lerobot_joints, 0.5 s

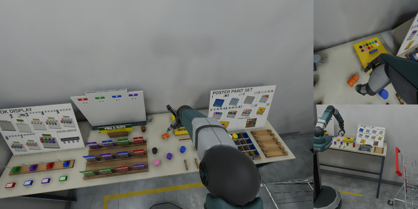R joints -84 51 82 35 60, 88 616 105, -53 -7 -84, 74 43 -51, 28, tips 15 17 124, 15 77 125, 6 43 74. Torso joints 729. Base. Head 83 52. Camera -51 248 825, 8 62 -78, 99 -12 0
{"j1.pos": -84.0, "j2.pos": 50.6, "j3.pos": 82.2, "j4.pos": 35.4, "j5.pos": 60.4, "grip.pos": 30, "thumb_x.pos": 14.9, "thumb_y.pos": 16.7, "thumb_z.pos": 124.1, "index_x.pos": 15.1, "index_y.pos": 77.0, "index_z.pos": 125.4, "middle_x.pos": 6.4, "middle_y.pos": 43.3, "middle_z.pos": 74.0, "t1.pos": 729.5, "forward.pos": 0.0, "left.pos": 0.0, "turn_left.pos": 0.0, "pan.pos": 83.0, "tilt.pos": 51.5}

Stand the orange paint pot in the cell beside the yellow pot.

{"j1.pos": -84.4, "j2.pos": 53.4, "j3.pos": 77.3, "j4.pos": 44.9, "j5.pos": 80.7, "grip.pos": 30, "thumb_x.pos": 15.0, "thumb_y.pos": 16.3, "thumb_z.pos": 124.1, "index_x.pos": 15.2, "index_y.pos": 77.1, "index_z.pos": 125.3, "middle_x.pos": 6.4, "middle_y.pos": 43.4, "middle_z.pos": 74.8, "t1.pos": 729.5, "forward.pos": -0.2, "left.pos": 0.0, "turn_left.pos": 0.0, "pan.pos": 82.9, "tilt.pos": 51.5}
